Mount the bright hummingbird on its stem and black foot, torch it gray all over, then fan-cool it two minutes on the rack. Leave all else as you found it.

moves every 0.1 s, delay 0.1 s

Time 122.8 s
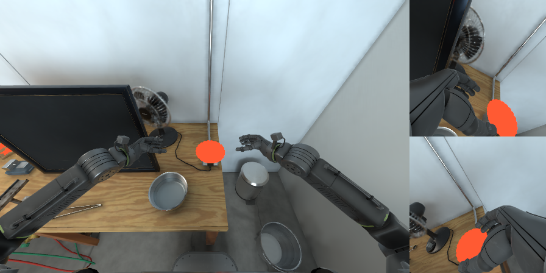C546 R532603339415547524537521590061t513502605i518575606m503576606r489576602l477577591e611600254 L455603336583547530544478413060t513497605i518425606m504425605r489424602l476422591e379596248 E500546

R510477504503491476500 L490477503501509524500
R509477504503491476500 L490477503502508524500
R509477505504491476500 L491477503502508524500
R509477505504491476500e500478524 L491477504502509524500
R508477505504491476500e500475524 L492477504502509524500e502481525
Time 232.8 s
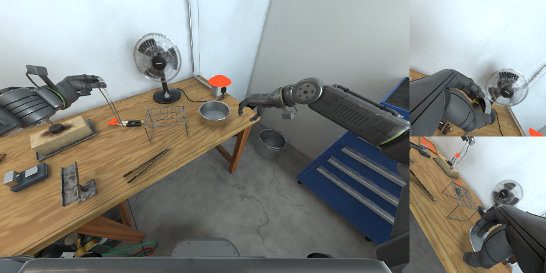C549 R537591354478597514418474551034t512516605i520562605m506563606r492534555l482533550e612564280 L408560361564528572575500433026t512481604i520444606m505442605r491464547l482465543e368552245 E500549

B465550505
B464552505
B462555505
B460557506
B459559506
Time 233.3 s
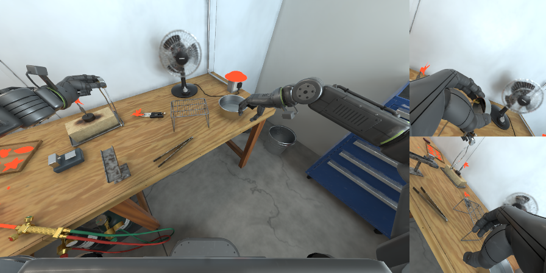C549 R537591354478597514418474551034t512516605i520562605m506563606r492534555l482533550e616564282 L408560361564528572575500433026t512481604i520444606m505442605r491464547l482465543e371552247 E500549

B458560506
B457562506
B456563506
B456564506
B455565506
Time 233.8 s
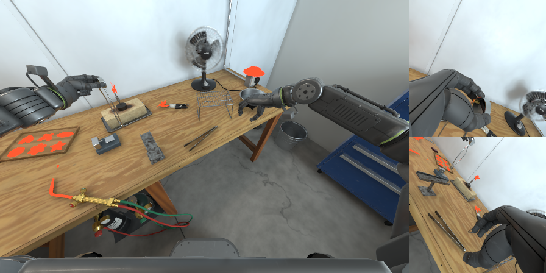C549 R537591354478597514418474551034t512516605i520562605m506563606r492534555l482533550e616564282 L408560361564527572575500433026t512481604i520444606m505442605r491464547l482465543e371552248 E500549

B455565507
B455564507
B456564506
B456563506
B457562506
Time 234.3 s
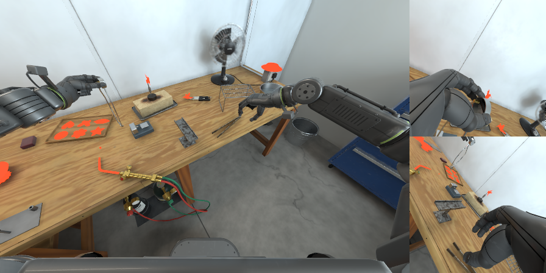C549 R537591354478597514418474551034t512516605i520562605m506563606r492534555l482533550e616564282 L408560361564527572575500433026t512481604i520444606m505442605r491464547l482465543e372552248 E500549

B457560506
B459559506
B460557506
B462555505
B464553505
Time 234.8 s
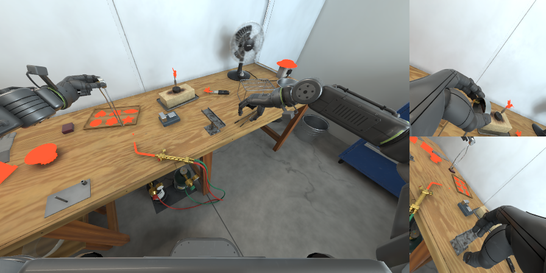C549 R537591354478597514418474551034t512516605i520562605m506563606r492534555l482533550e616564282 L408560362564527572575500433026t512481604i520444606m505442605r491464547l482465543e371552248 E500549

B466550505
B468547505
B470543504
B472540504
B474537503
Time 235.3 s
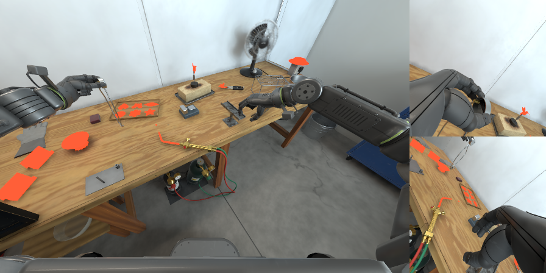C549 R537591354479597514418474551034t512516605i520562605m506563606r492534555l482533550e615564282 L408560362564527572575500433026t512481604i520444606m505442605r491464547l482465543e371552247 E500549

B477533503
B480529503
B483524503
B486520502
B489516501
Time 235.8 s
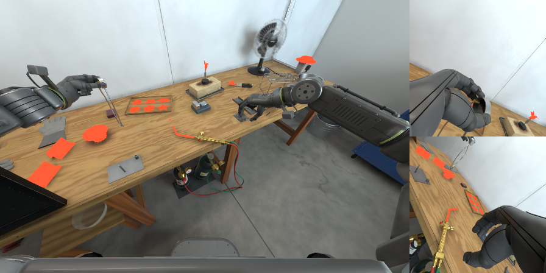C549 R537591354479597514418474551034t512516605i520562605m506563606r492534555l482533550e614564281 L408560362564527572575500433026t512481604i520444606m505442605r491464547l482465543e370552247 E500549

B492512501
B495508501
hold
hold
hold
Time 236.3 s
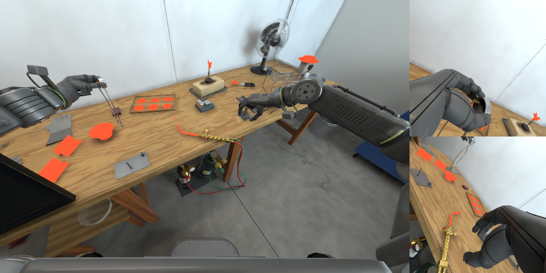C549 R537591354479597514418474551034t512516605i520562605m506563606r492534555l482533550e613564280 L408560362564527572575500433026t512481604i520444606m505442605r491464547l482465543e369552246 E500549

hold
hold
hold
hold
hold
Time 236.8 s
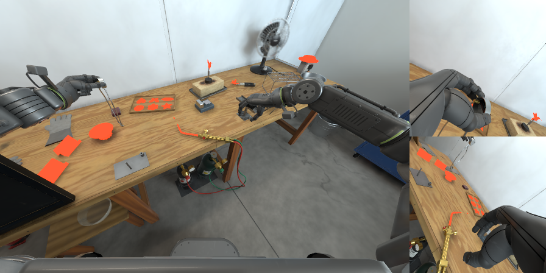C549 R537591354478597514418474551034t512516605i520562605m506563606r492534555l482533550e613564280 L408560361564527572575500433026t512481604i520444606m505442605r491464547l482465543e368552245 E500549

hold
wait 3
Le499503502
hold
hold
hold
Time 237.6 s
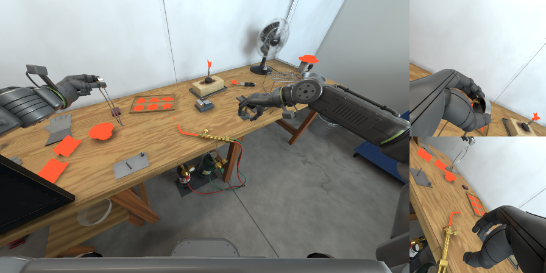C549 R537591354478597514418474551034t512516605i520562605m506563606r492534555l482533550e613563280 L408560361564528572575500433026t512481604i520444606m505442605r491464547l482465543e368553245 E500549

hold
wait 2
L499499498
L494504496500499501500
L485513492499497502500
L477526486499495503500
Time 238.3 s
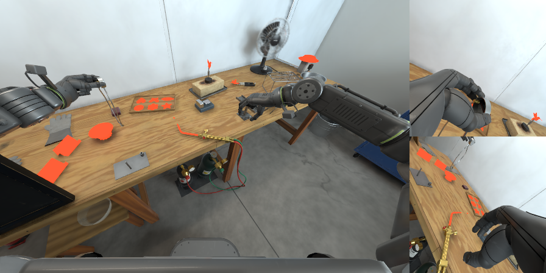C549 R537590354478597514418474551034t512516605i520562605m506563606r492534555l482533550e613564280 L407560361564528572575500434026t512481604i520444606m505442605r491464547l482465543e368553245 E500549

L476540483498494503500e501540480
L485551483497496502500e504552483
L503555488497500501500e508559490
L521552493498504500500e511557499
L530541498498506500500e512548506
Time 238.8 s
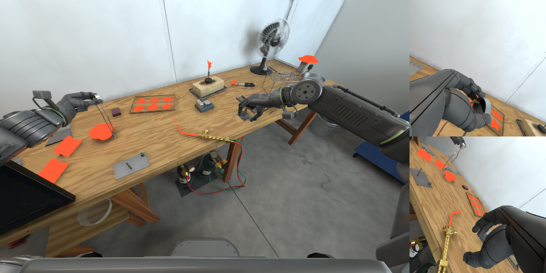C549 R537591354478597514418474551034t512516605i520562605m506563606r492534555l482533550e613564280 L401578356559532574578500438026t512481604i520444606m505442605r491464547l482465543e370574238 E500549

L528527500e510533508
L519513500
L510505499500502500500t504474491i498516494m500514494
hold
hold
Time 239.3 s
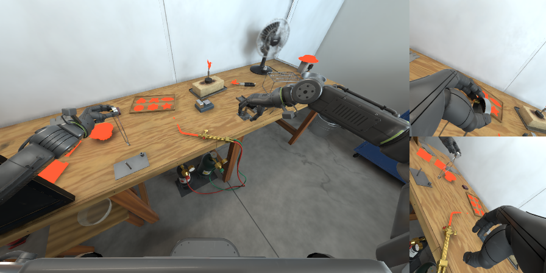C549 R537591354478597514418474551034t512516605i520562605m506563606r492534555l482533550e613564280 L408586356562533571575500434026t512481604i520444606m505442605r491464547l482465543e372582240 E500549

hold
L500500499500500501500t503472491i498514495m500512495
L502504501499500502500
L506509505497500504500
L510517510494500506500
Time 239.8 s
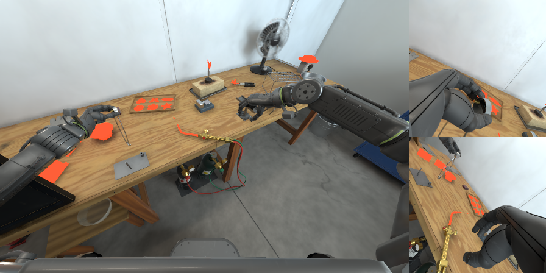C549 R537591354478597514418474551034t512516605i520562605m506563606r492534555l482533550e613564280 L409587356563533571575500434026t513482604i520445605m506443605r491464547l482465543e372582240 E500549

L514522515491500508500
L518524519489500510500
L521522521487500512500
L523519523486500513500
L524515524485501514500
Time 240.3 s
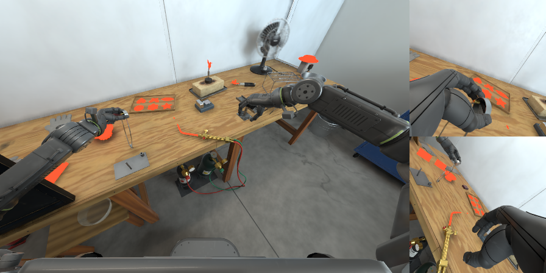C549 R537591354478597514418474551034t512516605i520562605m506563606r492534555l482533550e613564280 L413595362558547567575500434026t512482604i520445605m506443605r491464547l482465543e375586249 E500549

L525514525484501514500
L525514525484501514500
L525516524484500515500
L524517524484500515500
L523518523484500515500
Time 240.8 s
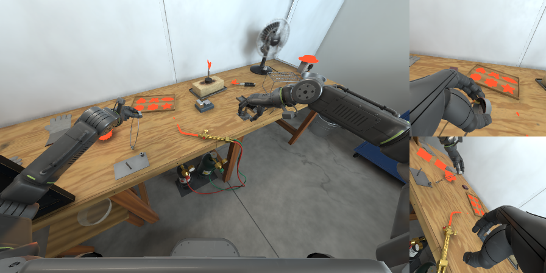C549 R537591354478597514418474551034t512516605i520562605m506563606r492534555l482533550e613564280 L422603372548569554575500434026t512482604i520445605m506443605r491464547l482465543e383592267 E500549

L522520522484500514500
L521522521484500514500
L520524520484500514500
L519526519485500515500e533491538
L519528518485500515500e532486536
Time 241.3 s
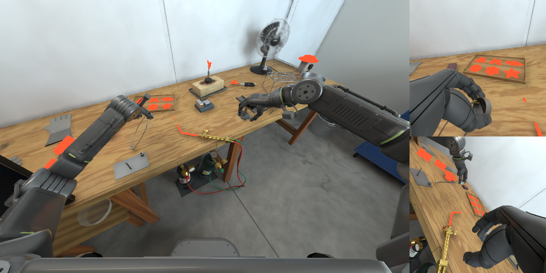C549 R537591354478597514418474551034t512516605i520562605m506563606r492534555l482533550e612564280 L429612380533587537575500434026t512482604i520445605m506443605r491464547l482465543e396593283 E500549

L517530517485500514500e530481534
L515532516486500513500e530480532
L513533514488500512500e530482529
L511534513489500511500t505472491
L509532510491500509500
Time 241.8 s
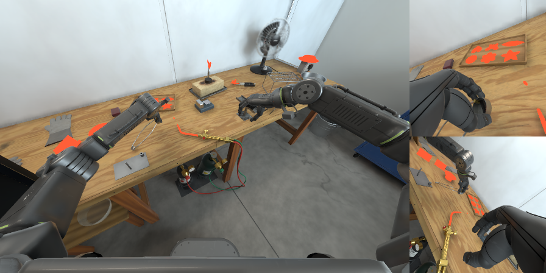C549 R537591354478597514418474551034t512516605i520562605m506563606r492534555l482533550e612564280 L436626387515597517575500434026t512482604i520445605m506443605r491464547l482465543e410586298 E500549

L507530508492500507500
L505525505494500506500
L503522503495500505500
L502519502495500505500
L502518501495500504500
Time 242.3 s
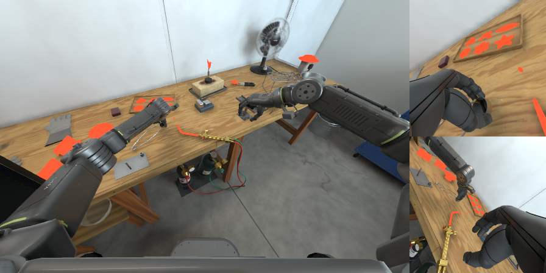C549 R537591354478597514418474551034t512516605i520562605m506563606r492534555l482533550e612564279 L438636389507599508575500434026t514482605i520445605m506443604r491464547l482465543e418587302 E500549

L502517501495500504500
L501517501496500504500t503472490m499511496
L501515500497500504500
L501511500497500503500
L500507499
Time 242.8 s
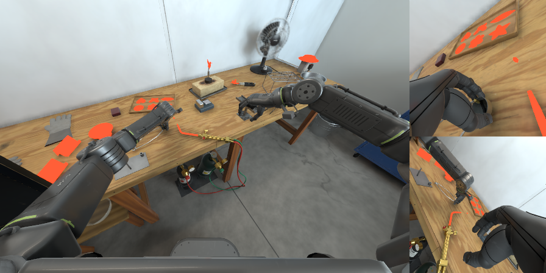C549 R537591354478597514418474551034t512516605i520562605m506563606r492534555l482533550e612564279 L439644390501600501575500433026t514482604i520445605m506443604r491464547l482465543e427587304 E500549

hold
Lt502472491
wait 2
L500499499
Lt501478494i499511497m499508498
Lt500492499i500504499m500503499
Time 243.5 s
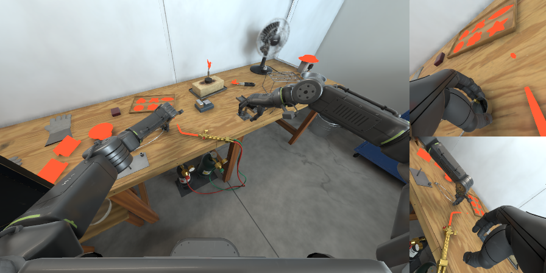C549 R537591354478597514418474551034t512516605i520562605m506563606r492534555l482533550e612564279 L439645390500600500575500433026t514482604i520445605m506443604r491464547l482465543e428587304 E500549

Lt500501500i500499500m500499500
Li499498500
Lt501501500i499498500m500498500
Lt500502500i500498500m500498500
Lt500505500i500494500m500494500r500501501l500500501
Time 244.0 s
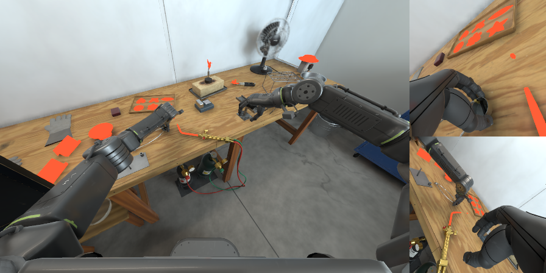C549 R537591354478597514418474551034t512516605i520562605m506563606r492534555l482533550e612564279 L439645390500600500575500433031t514485605i520442606m505441605r491464547l482465543e428587304 E500549

Lt499508499i500489499m500489500r500500503
Li500489500r500501505l500501503
Lt499504500r500501503l501502505
Lt500501500r500502504
Lm500500501l500500503
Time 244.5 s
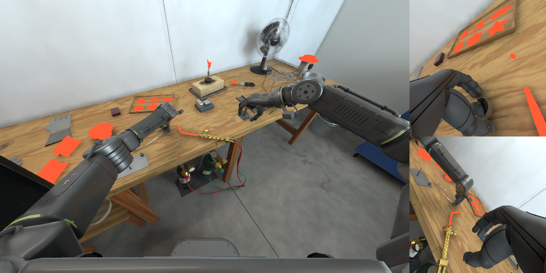C549 R537591354478597514418474551034t512516605i520562605m506563606r492534555l482533550e612564279 L439645390500600500575500433050t513493604i520430606m505430605r491465551l482466546e428587304 E500549

Lr500501503l500500501
Ll500500501
hold
Ll500500501
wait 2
L500493498503500503500
L500487498505500505500
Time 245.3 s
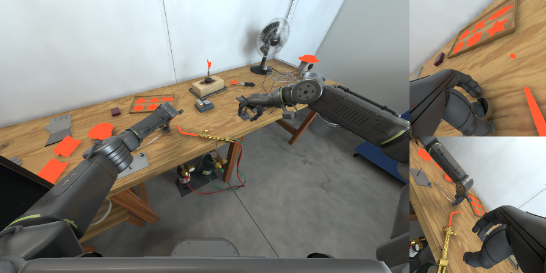C549 R537591354478597514418474551034t512516605i520562605m506563606r492534555l482533550e612564279 L439645390500600500575500433050t513493604i520430606m505430606r491467555l482467550e428587304 E500549

L500482497507500507500
L499480497507500508500
L500485498
L499491498503500504500
hold
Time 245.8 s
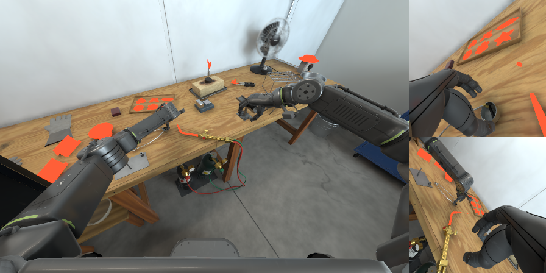C549 R537591354478597514418474551034t512516605i520562605m506563606r492534555l482533550e612564280 L439639390491599507574511434050t513493604i520430606m505430606r491467555l482467550e425587304 E500549

L499498499
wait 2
Rt500499500i500502501
Rt500494501i500508502m500505501r500499504l500500501
Rt500485501i499516501m499513501r499501521l501498512
Rt500478499i498521498m498521500r497523542l499508532
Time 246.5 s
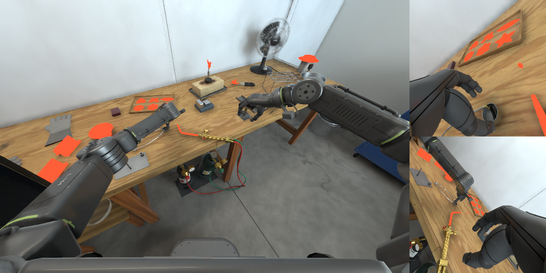C549 R537591354478597514418474551042t512512605i520568607m506565606r492533558l482532551e612564280 L439639390490599508574513434050t513493604i520430606m505430606r491467555l482467550e425587304 E500549

Rt500480498m498521499r497550541l495535539
Ri499510498r499550523l493552523
Rm499507499r501529505l495542504
Rr501514498l499521495
Rr500507498l500508497
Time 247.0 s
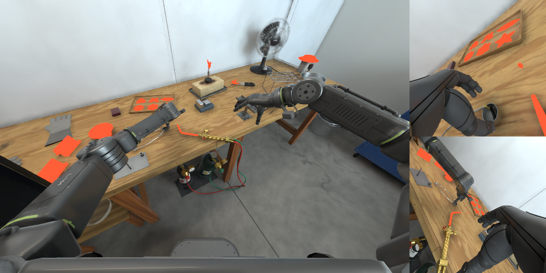C549 R537591354478597514418474551081t512490603i518589604m503589606r490584604l476581589e612564279 L439639390490599508574513434050t513493604i520430606m505430606r491467555l482467550e425587304 E500549

R498501500500502500500t500507501i500492501m500495500r499497499l501488503 L500496498501500501500t500494501i500504500m500505500
R495505502499506499500t500512501i500488501m500489500r500489500l500489504 L500490498504500504500e497491503
R491510504498511499500t500515501i500488500m500488500r500488500l500495502 L503480498508500508500t500495500i500504500m500506500e492472508
R486515507497516498500t500513500i500489500m500489500r500489500l500496501 L505472496511501512500t500500499i500501500m500501500e492447516
R483520509496520498500t500506500i500495500m500488500r500491500 L504467491512502511500t500492499i499505500m500505499r500499499l501500500e488435515
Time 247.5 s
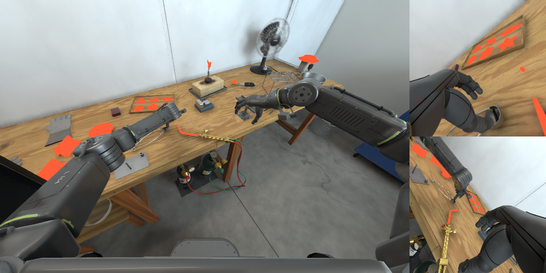C549 R536593355480597514422476557061t512503604i518575605m503578605r490576602l476575591e612564280 L439635390485598513573519434040t513487605i520434606m505435606r491467555l482467550e424585304 E500549

R481522511495523498500t500505500i500495500m500495500r500495500 L502467484511506505500t499500500i500501500m500501500r500499500e480436509
R480523512495524498500t500503500i500496500m500495500r500497500 L503469477508510498500t500490499i499506499m500506499r500500499l501500499e468443497
R479523512495525498500t500506500i500497500m500500499 L507471470506515491500t500501500i500500499m500499500r500500501l500500501e461451490
R479523512496525498500t500501500m500498500 L511473465504517487500l500500501e457461483
R480524512496526498500 L515474463503519485500e455471478
